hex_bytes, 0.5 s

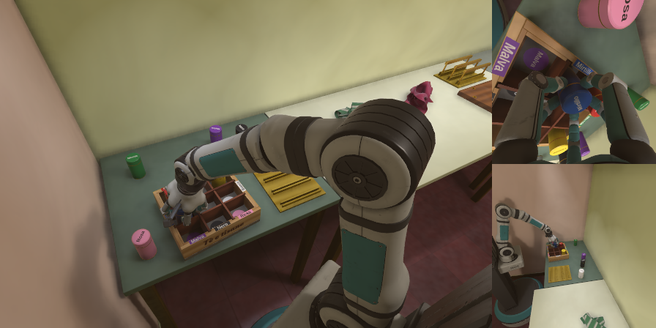R -180 684 492, -28 94 22, -24 -29 93, 47, tips 0 -31 146, 29 -10 146, 19 26 146, -18 25 146, -30 -10 146. Base. Camera 786, 1 71 70, 100 -1 0

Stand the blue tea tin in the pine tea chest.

7FD7F3831800800800ABE8007688308A37D383285E88A8317A18818387547D4839800800800
